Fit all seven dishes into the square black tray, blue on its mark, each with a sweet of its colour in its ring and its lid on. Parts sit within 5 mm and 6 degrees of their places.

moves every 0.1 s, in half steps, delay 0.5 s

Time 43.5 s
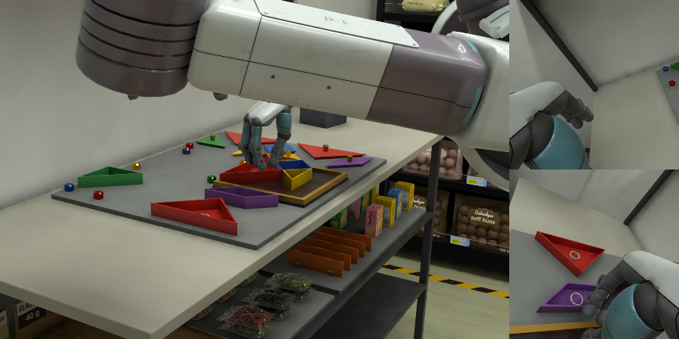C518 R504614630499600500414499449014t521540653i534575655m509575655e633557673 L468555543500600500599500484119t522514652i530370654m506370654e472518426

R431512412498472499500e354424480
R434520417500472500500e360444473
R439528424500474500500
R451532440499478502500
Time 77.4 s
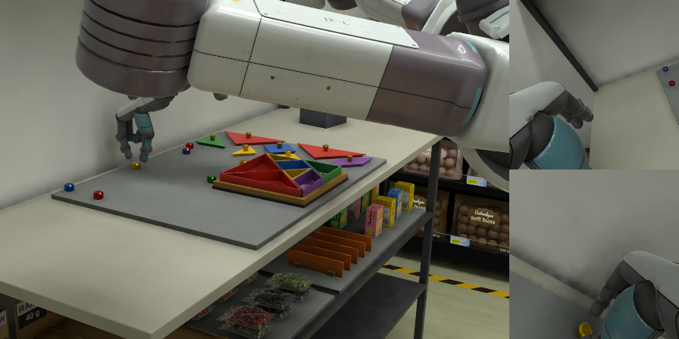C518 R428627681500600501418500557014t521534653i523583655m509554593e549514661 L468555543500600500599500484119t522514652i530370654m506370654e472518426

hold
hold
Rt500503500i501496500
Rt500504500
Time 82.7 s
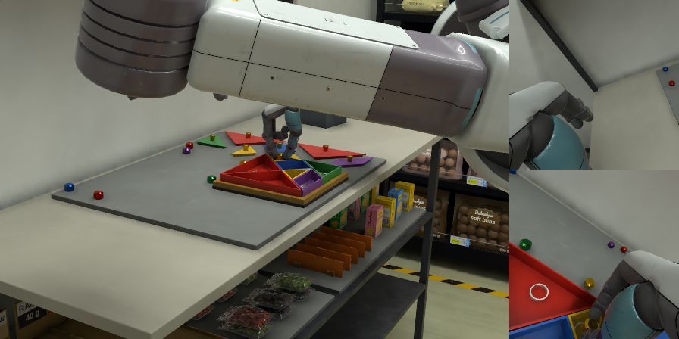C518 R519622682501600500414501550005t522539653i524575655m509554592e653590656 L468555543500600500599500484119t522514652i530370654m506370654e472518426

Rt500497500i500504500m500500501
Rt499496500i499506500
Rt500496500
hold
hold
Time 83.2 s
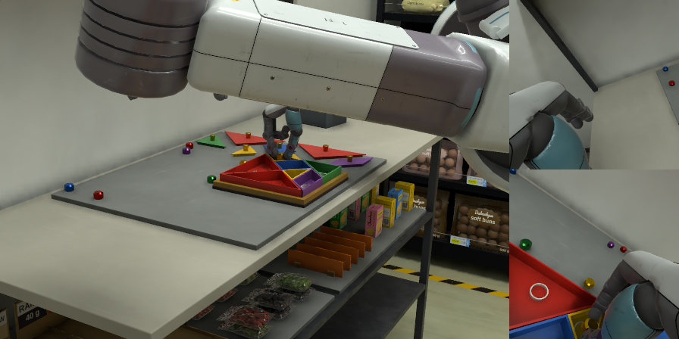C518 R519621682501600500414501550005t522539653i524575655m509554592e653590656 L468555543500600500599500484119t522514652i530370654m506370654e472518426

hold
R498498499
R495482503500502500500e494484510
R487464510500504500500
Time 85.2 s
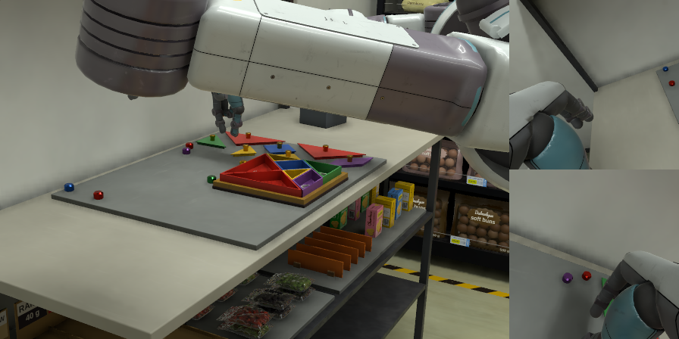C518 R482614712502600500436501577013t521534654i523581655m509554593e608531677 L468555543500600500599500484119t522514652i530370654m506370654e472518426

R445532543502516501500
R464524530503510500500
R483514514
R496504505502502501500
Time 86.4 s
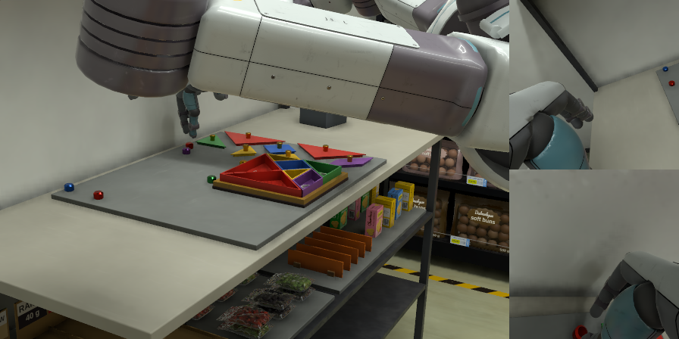C518 R457621732501600501457500590013t521534654i523581655m509554593e566517669 L468555543500600500599500484119t522514652i530370654m506370654e472518426

R500528500
R500518500
hold
hold
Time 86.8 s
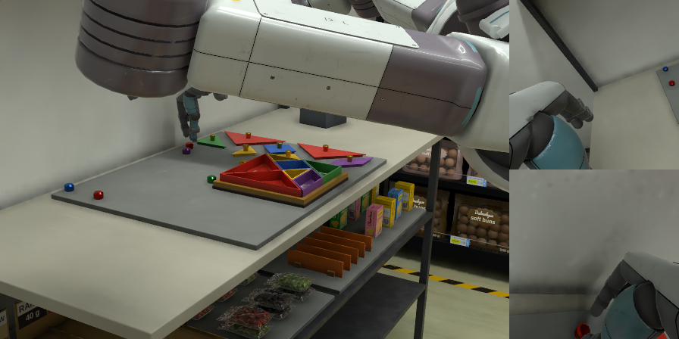C518 R457625732501600501457500590014t521534654i523583655m509554593e565519669 L468555543500600500599500484119t522514652i530370654m506370654e472518426

Rt500504500i500497500
Rt500506500i500495500
Rt500502500i500498500
Rt500503499i501495499m500500499
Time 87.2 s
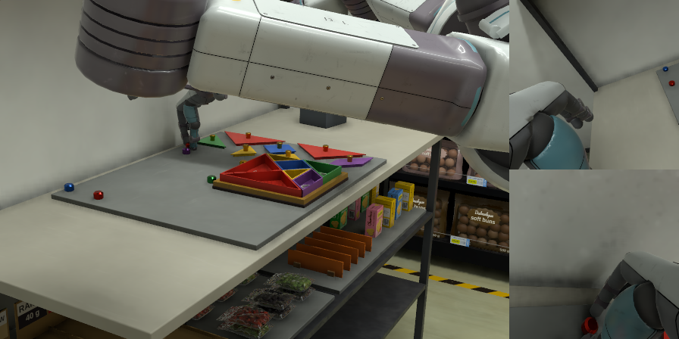C518 R457629732501600501457500590014t521534654i523582655m509554593e563521669 L468555543500600500599500484119t522514652i530370654m506370654e472518426

R501494498t500503499i501495499m500500497
R503474497m500500497
R508448488500502500500m500500497
R520428470500504500500
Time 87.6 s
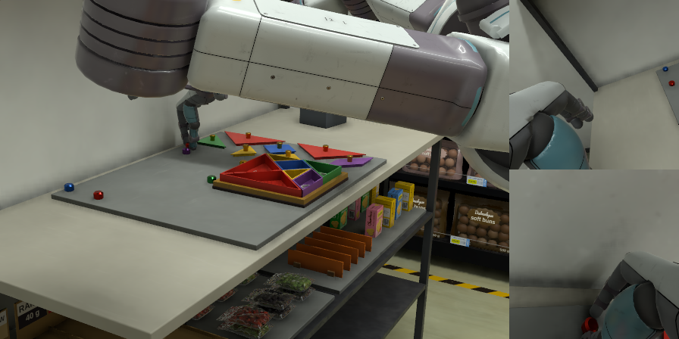C518 R457629732501600501457500590009t521538654i523581655m509554593e563521669 L468555543500600500599500484119t522514652i530370654m506370654e472518426

R537428447500506500500
R552448426500506500500e588480520
R565476411498508499500
R569494404498508499500
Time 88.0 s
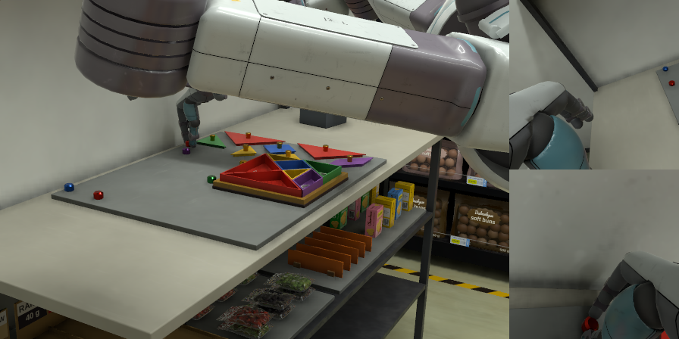C518 R457625731501600501457500590006t521539653i524577655m509554589e566519669 L468555543500600500599500484119t522514652i530370654m506370654e472518426

R569500404498508499500
R567502402498508499500
R567502402498508496500
R569502401498508496500
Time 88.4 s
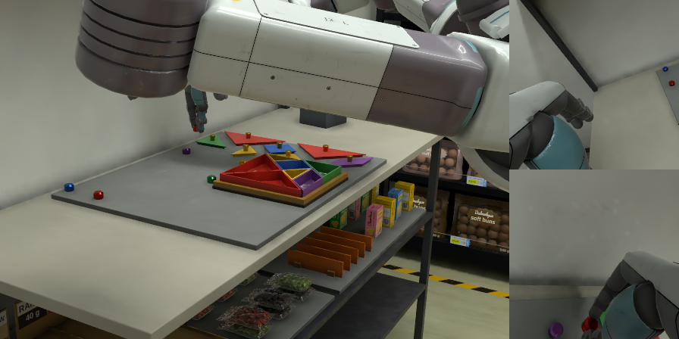C518 R467614718500600501461499592006t521539653i524577655m509554588e582514673 L468555543500600500599500484119t522514652i530370654m506370654e472518426

R570502402497508497500
R570504402498508499500
R569506407498508499500
R567514410498506499500
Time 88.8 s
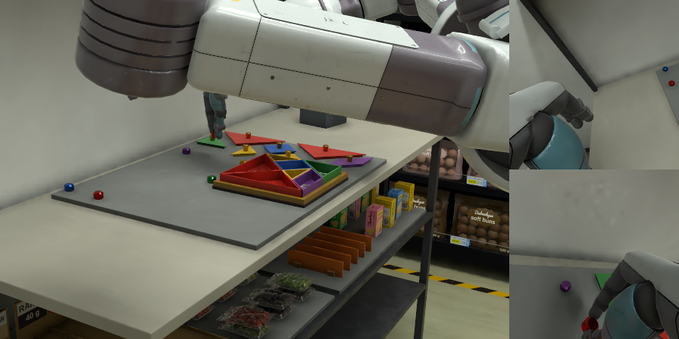C518 R480614699500600501466499594006t521539653i524577655m509554588e599520676 L468555543500600500599500484119t522514652i530370654m506370654e472518426

R559524419497506497500
R549528434498506496500
R533522455
R517512477500502497500
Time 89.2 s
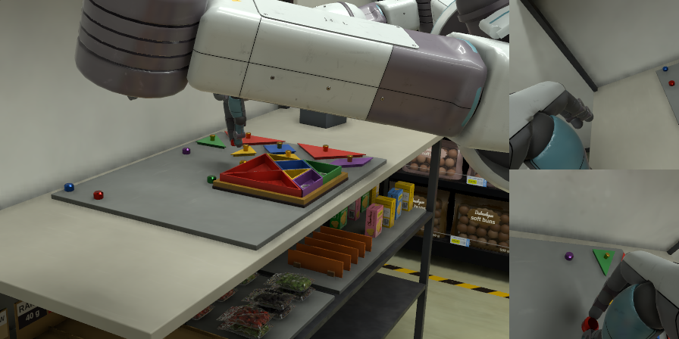C518 R494614679500600501472499596006t521539653i524577655m509554588e612535677 L468555543500600500599500484119t522514652i530370654m506370654e472518426

R505504494
hold
hold
R500508500
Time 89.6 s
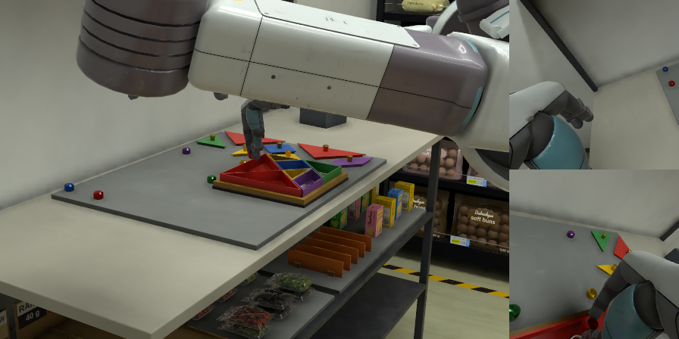C518 R503618666501600501475499597006t521539653i524577655m509554588e618548677 L468555543500600500599500484119t522514652i530370654m506370654e472518426

R501516498498500499500
R501524498
R500528500
R500526500
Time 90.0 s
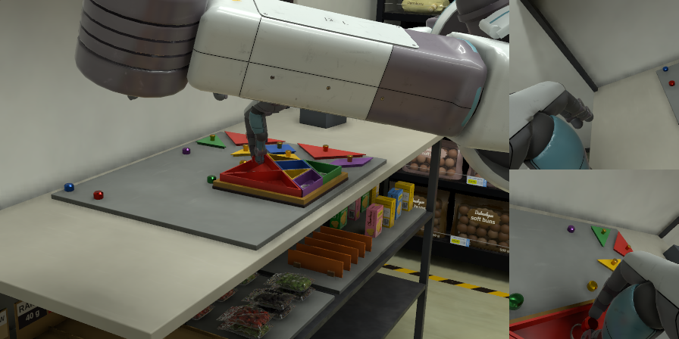C518 R504619665501600501475500597006t521539653i524577655m509554588e618548677 L468555543500600500599500484119t522514652i530370654m506370654e472518426

R500522500
R500514500
hold
hold
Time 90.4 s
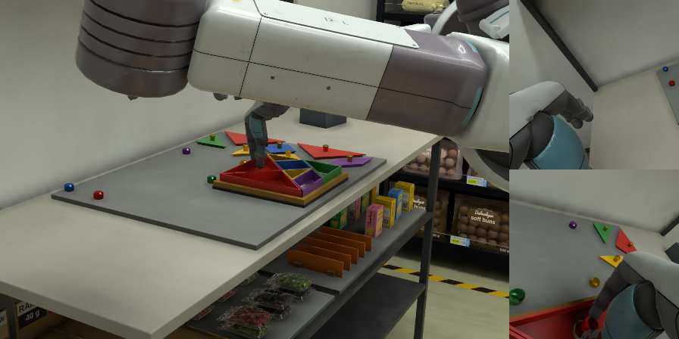C518 R504623665502600500475500597006t521539653i524577655m509554588e616544677 L468555543500600500599500484119t522514652i530370654m506370654e472518426

hold
Rt500501500
Rt500499500i499501500m500500502
Rt500496500i499504500m500500503
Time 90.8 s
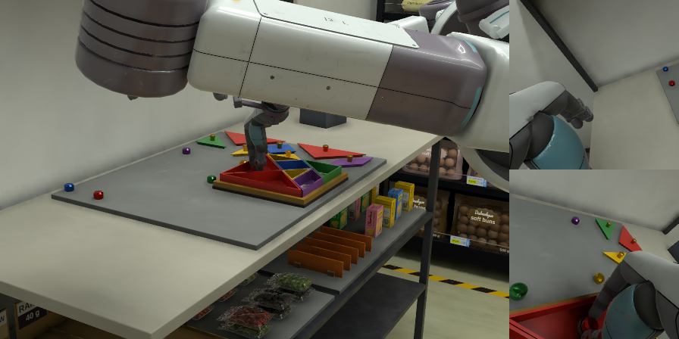C518 R504626665502600500475500597006t521539653i524577655m509554588e614539677 L468555543500600500599500484119t522514652i530370654m506370654e472518426

Rt500496500
Rt500497500i500503500m500500503
hold
R500490500
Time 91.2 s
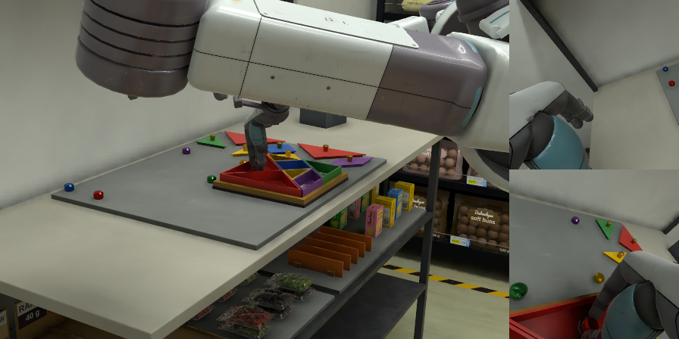C518 R504626665502600500475500597006t521539653i524577655m509554589e614540677 L468555543500600500599500484119t522514652i530370654m506370654e472518426

R498472499
R491460498500506500500e496484502
R483458496502512501500e455418501
R474462494500514500500
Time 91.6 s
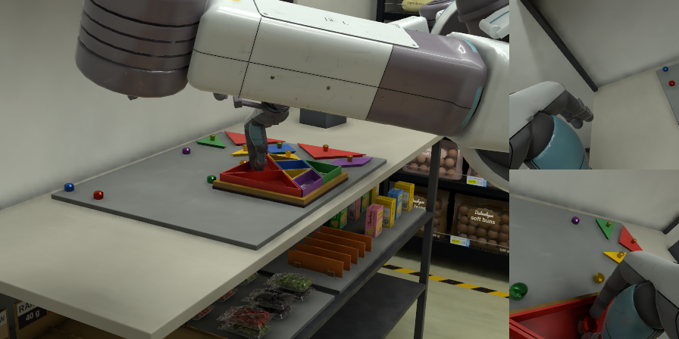C518 R504626665502600500475500597012t521535653i523581655m509554593e614540677 L468555543500600500599500484119t522514652i530370654m506370654e472518426

R469466490500514500500
R461478487500518500500
R445490484500522500500
R435500481500524500500
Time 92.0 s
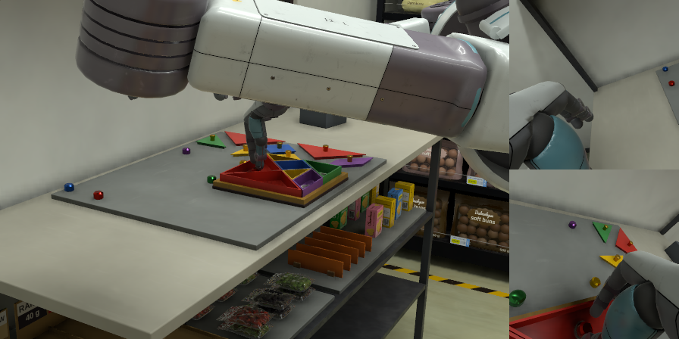C518 R503620665501600500479500598012t521535653i523581655m509554593e612536678 L468555543500600500599500484119t522514652i530370654m506370654e472518426

R427510477500526500500
R426516476500526500500
R435518481500522500500
R452516485500518500500
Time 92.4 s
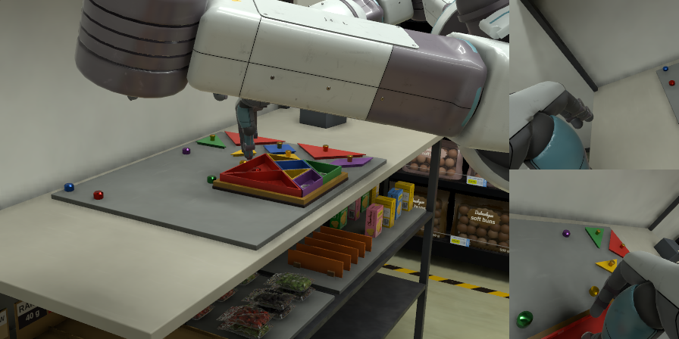C518 R495615662501600500491500600012t521535653i523581655m509554593e595516675 L468555543500600500599500484119t522514652i530370654m506370654e472518426

R474510494500510500500
R491504498
hold
hold
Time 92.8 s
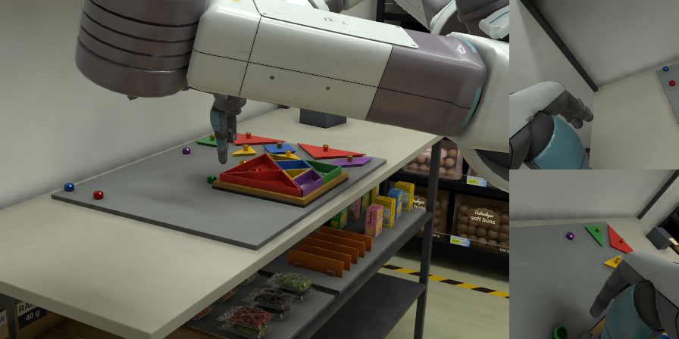C518 R480618657501600500508500600012t521535653i523581655m509554593e570505667 L468555543500600500599500484119t522514652i530370654m506370654e472518426

hold
R500508500t500498500i499501500
R500518500
R502526501
